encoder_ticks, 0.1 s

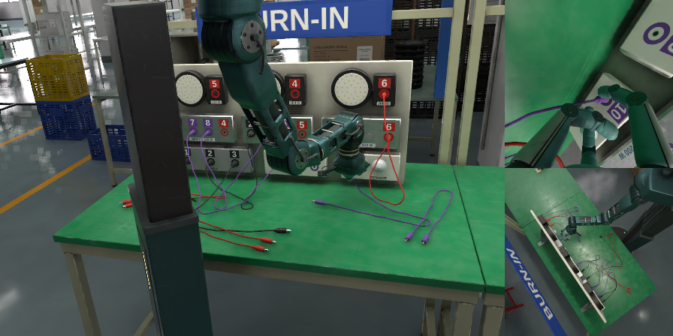R joints -23 20 80 3 -96 -28, 533 247 66, 44 55 -71, 44 55 71, 37, tips 0 30 106, 22 13 152, -22 13 152. Torso joints 740. Base. Camera -232 -895 676, 32 87 -39, 93 -37 -7
1792,2278,2961,2077,954,1725,37,0,30,106,22,13,152,-22,13,152,740,0,0,2048

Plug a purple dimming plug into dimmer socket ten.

1809,2244,3061,2079,887,1712,37,0,30,106,23,12,153,-22,12,152,740,0,0,2048
